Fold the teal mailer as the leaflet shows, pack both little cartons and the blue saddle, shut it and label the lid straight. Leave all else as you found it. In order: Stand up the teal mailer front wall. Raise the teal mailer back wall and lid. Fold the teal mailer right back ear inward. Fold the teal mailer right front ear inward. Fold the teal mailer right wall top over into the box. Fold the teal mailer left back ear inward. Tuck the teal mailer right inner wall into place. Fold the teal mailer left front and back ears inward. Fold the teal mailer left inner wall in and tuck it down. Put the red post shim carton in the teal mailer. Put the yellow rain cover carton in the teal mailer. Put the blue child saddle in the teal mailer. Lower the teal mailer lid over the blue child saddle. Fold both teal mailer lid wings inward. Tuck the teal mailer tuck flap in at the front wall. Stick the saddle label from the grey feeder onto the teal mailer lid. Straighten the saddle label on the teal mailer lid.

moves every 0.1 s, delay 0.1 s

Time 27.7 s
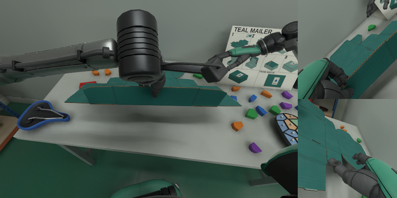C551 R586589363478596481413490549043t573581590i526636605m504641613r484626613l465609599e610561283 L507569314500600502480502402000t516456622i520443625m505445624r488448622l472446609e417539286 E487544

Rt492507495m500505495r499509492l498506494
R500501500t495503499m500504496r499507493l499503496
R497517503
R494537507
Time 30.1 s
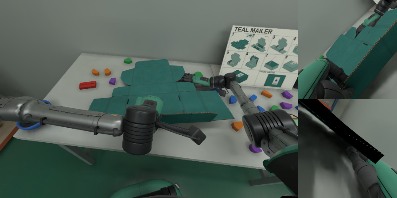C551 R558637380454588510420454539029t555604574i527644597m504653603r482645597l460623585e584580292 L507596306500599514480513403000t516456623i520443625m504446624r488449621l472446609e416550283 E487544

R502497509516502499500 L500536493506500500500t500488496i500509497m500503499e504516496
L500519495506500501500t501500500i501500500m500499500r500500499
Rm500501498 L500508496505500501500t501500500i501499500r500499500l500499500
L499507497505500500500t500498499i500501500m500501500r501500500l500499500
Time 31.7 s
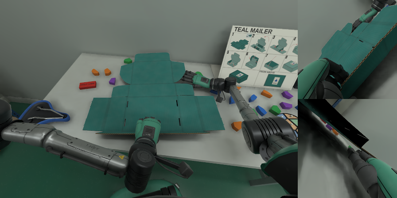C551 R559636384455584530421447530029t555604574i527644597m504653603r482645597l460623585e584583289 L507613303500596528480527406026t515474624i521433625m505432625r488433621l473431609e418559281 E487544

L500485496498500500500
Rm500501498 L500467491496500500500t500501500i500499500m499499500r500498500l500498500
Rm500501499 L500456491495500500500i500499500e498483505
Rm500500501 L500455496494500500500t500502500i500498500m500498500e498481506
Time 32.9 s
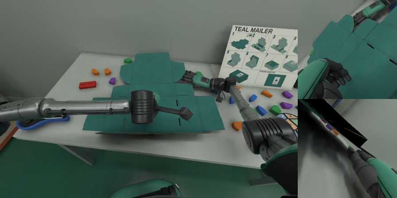C551 R559636384455584530421447530029t555604574i527644597m505651604r482645597l460623585e584583289 L507607319500600502482502402040t515481624i521425625m504426625r488425621l473423609e417555282 E487544

Rm499502497 L500540498e503517494
Rm499501499 L500532499
L499520499
Rm500501500 L498514498m500499501
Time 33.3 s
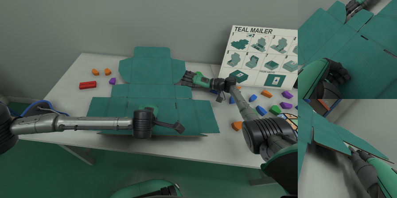C551 R559636384455584530420447530029t555604574i527643597m504653602r482645597l460623585e584583289 L507623320501600504482504402046t514484624i521423625m504424625r488422621l473421609e418562280 E487544

Rm501501499
R500500501500500500500m501500500 Li500500501
Rm500499500 L498514498500500501500t502500501
Rm500499501
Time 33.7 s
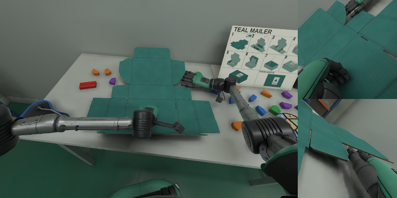C551 R559637384455584530420447530029t555604574i526642599m504654601r482645597l460623585e584583290 L507623320501600503482504402046t514484624i521423625m504423625r488422621l473421609e418562280 E487544

Ri501502497
R499499502501501500500
R494499508504503497500i501503496
R487499515507505494500 Lt503501501
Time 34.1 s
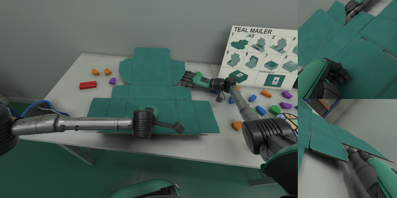C551 R559636384456584530420447530029t555604574i527642598m504653602r482645597l460623585e585583289 L507623320501600503482504402046t514483624i521423626m504423625r488422621l473421609e418562280 E487544

R482496519510506492500 Li501500500m501499500
R480491520511506491500
R481480514512502490500i500502497e504505490
R484467507511498490500
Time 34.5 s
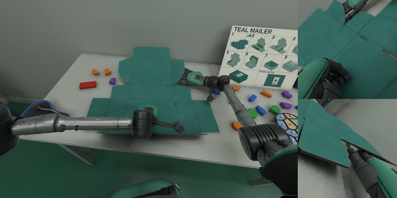C551 R553635391467584544418452530029t555604574i527643597m504653602r482645597l460623585e583587286 L507623320501600503482504402046t514483624i521423626m504423625r488422621l473421609e418562280 E487544

R487460501510495489500 Lt503501501
R487459498510493490500 Lt503501501
R486463489508491490500
R486467480507488489500i500499502 Li501501500
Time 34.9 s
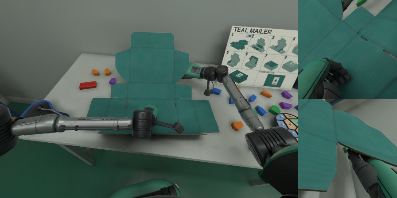C551 R547620393476580555410461517030t555604574i527645594m504653602r482645597l460623585e588586283 L507623320501600504482504402046t514483624i521423625m505423625r488422621l473421609e418562280 E487544

R487478471505485487500
R487489467503483486500i500498502 Lt504502501m499500501
R488505467500483485500
R489516468498483485500t502500500 Lt504503501i499500500
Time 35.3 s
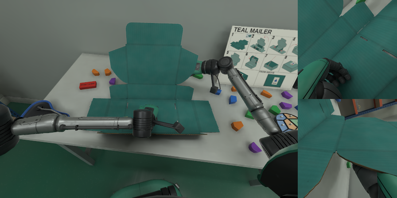C551 R542610382478579557403477495030t554604574i527644596m504653602r482645597l460623585e595584279 L507623320501600503481503402045t514482624i522423625m504422626r488422621l473421609e418562280 E487544

R493518471498487487500 Lt504504501m500501500
R496513473498492490500 Lm500500499
R499510474499497492500 Lt504504501
R500509476499499493500
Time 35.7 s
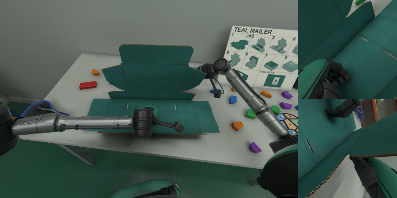C551 R539616369483584552403495478028t551605575i527643596m504653602r482645597l460623585e600582276 L507623320501600502481502402045t515482624i521423625m504423626r488422621l473421609e418562280 E487544

R500506485500499495500 Lt505505501
Rt505498499
Rt505498499
R500500503t507498499 L499514498
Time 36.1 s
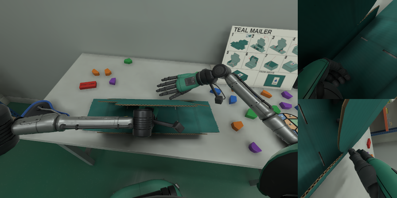C551 R539618362489585551403501476028t552605575i527643596m504653602r482645597l460623585e603581272 L507623320501600502481502402045t515482624i521423625m504422625r488422621l473421609e418562280 E487544

R500498511500500503500 Lt505505501
R501496520500500505500
R501496525500500505500 Lt505506501
R500497525
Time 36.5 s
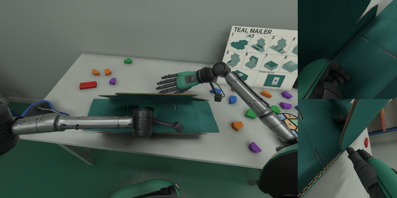C551 R539617366486585551403498477029t557604574i527643596m504653602r482645597l460623585e601581275 L507623320501600502481502402045t515483624i521423625m504422625r488422621l473421609e418562280 E487544

R500499523
R500501522501500499500
R501503520500500497500t501499500
R501502520500500497500
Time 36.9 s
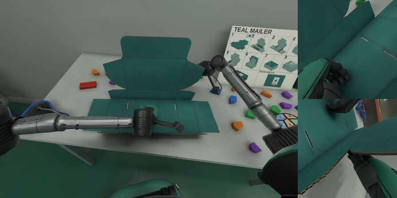C551 R539616375484585551403496477030t558603574i527643596m504653602r482645597l460623585e596581282 L507623320501600502481502402046t515483624i521423625m504422625r488422621l473421609e418562280 E487544

R501501513500500498500t500500501
R500501506t499500501
R500501501t498501500
Rt498501500
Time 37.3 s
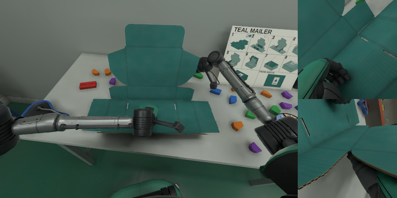C551 R539617381487585551403499476030t558603574i527643596m504653602r482645597l460623585e592580287 L507623320501600502481502402046t515483624i521423625m504422625r488422621l473421609e418562280 E487544

R502501500 Lt506506501
R516504499498501499500
R532508497496502499500
R541511496495502499500
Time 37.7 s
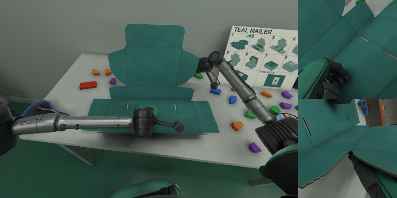C551 R541617380487586550403499477029t556604574i527643596m504653602r482645597l460623585e593580286 L507623320501600502481502402046t515483624i521423625m504422625r488422621l473421609e418562280 E487544

R543511495495502499500
R542511495494503499500
R542511495494503499500
R542511496494502499500 Lt505506501
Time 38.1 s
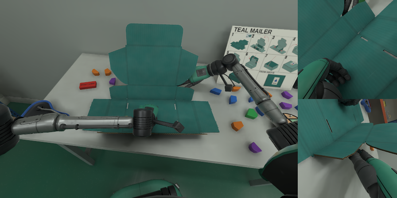C551 R559622378490589544402499480029t555604575i527643596m504653602r482645597l460623585e598577284 L507623320501600502481502402046t515483624i521423625m504422625r488422621l473421609e418562280 E487544

R540510494495502499500
R526502484496504498500
R510494471498507497500e528494467
R499489464499508497500i500501500e533490459
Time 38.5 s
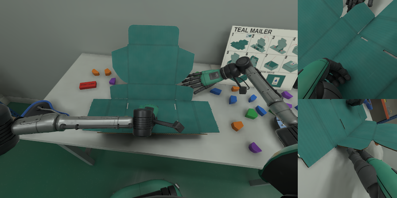C551 R574625374493592538401499485029t556604575i527643596m504653602r482645597l460623585e603575281 L507623320501600502481502402046t515484624i521423625m504422625r488422621l473421609e418562280 E487544

R496488462500507497500
R493488463500507497500i501500501
R490489464500508497500
R486490464500508498500i501501499
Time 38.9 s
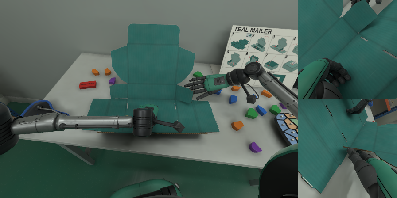C551 R573619358502592538400504496029t556604575i526643598m504653602r482645597l460623585e616569264 L507623320501600502481502402046t515483624i521423625m504422625r488422621l473421609e418562280 E487544

R482491466500508498500
R475493472501506498500i501501498
R471495479501504498500i500501498m501502498 Lt506507501
R479498489
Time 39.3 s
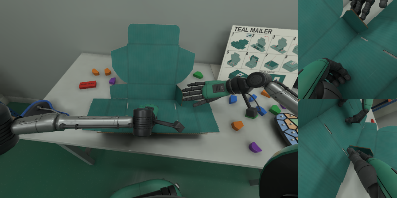C551 R566615344510592539401507508029t556604575i527644597m503652604r482645597l460623585e620566252 L507623320501600502481502402046t515483624i521423625m504422625r488422621l473421609e418562280 E487544

R494500495498500501500i500501498m501502498
R517498491490500504500i500502497m501501498
R536495480481500508500i500502497m501501498
R543495471481499509500
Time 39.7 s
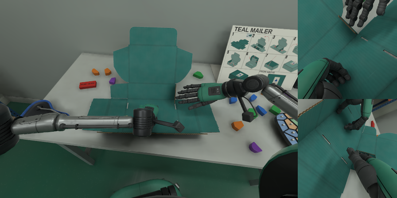C551 R562614340510592537401507510029t556604575i527641600m504654602r482645597l460623585e620566249 L507623320501600502481502402046t515484624i521423625m504422625r488422621l473421609e418562280 E487544

R542498465485497509500m500501500
R540502460489496508500m500499501 Lt506506501
R537504456493496507500e492506464
R529507453496496505500e490504459
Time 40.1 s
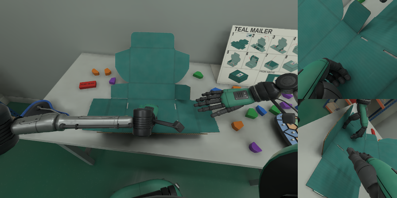C551 R580613324496599514400495506029t556604575i526641600m505654601r482645597l460623585e619569239 L507623320501600502481502402046t515484624i521423625m504422625r488422621l473421609e418562280 E487544

R521510450498496503500
R512513447500496501500
R503515447501496500500 Lt506506501
R486516457501497500500
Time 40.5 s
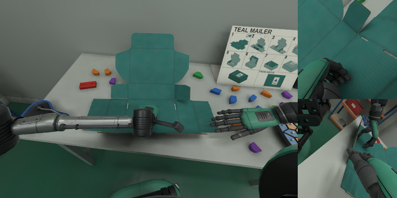C551 R589616304490599511401490501028t556604575i526641600m505653602r482645597l460623585e613571220 L507623320501600502481502402046t515484624i521423625m504422625r488422621l473421609e418562280 E487544

R470515472501498500500 Lt506505501
R462511495500498499500
R465506515498498497500e509503516
R478499533497499496500e521502537
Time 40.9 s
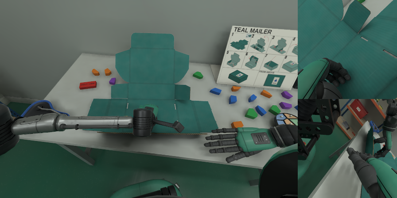C551 R579622292490599513400491497028t556604575i526641600m505653602r482645597l460623585e605572208 L507623320501600502481502402045t515483624i521423625m504422625r488422621l473421609e418562280 E487544

R490493542497499495500
R489485542495501494500 Lt505506502
R479479536492503493500
R468480527493505493500 L499514497
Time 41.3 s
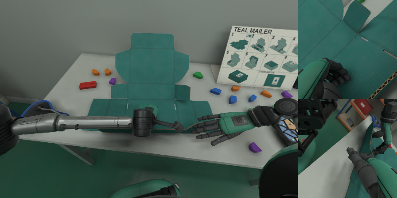C551 R572620304497600509400497495028t556604575i526641600m505653601r486645597l459623585e614572227 L507623320501600502481502402046t515483624i521423625m504422625r488422621l473421609e418562280 E487544

R462485518496504494500m499499502r492502497l502499502
R473492509m497500500r498500499l501500501 Lt506506500
R491496504m498502499r501500500
R513498507500502502500i501502497m499503497r501500500
